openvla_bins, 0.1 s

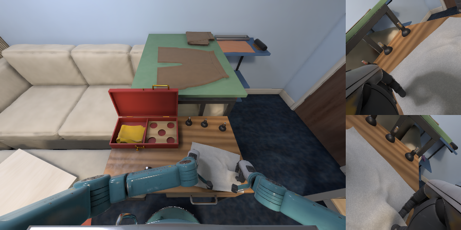R 303 280 598, 0 65 76, 26 -74 63, 5, tips 16 33 123, 16 63 124, 6 43 68. L 96 242 628, 0 64 77, -32 73 -61, 33, tips 15 -14 124, 15 -79 125, 6 -43 74. Base. Head 0 50. Camera 1352, 0 -64 -76

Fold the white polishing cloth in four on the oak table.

128 128 128 128 128 128 0 129 133 127 129 123 127 128 129 127 128 128 128 128 128 128 68 128 128 128 128 128 128 128 128 128 128 128 128 128 128
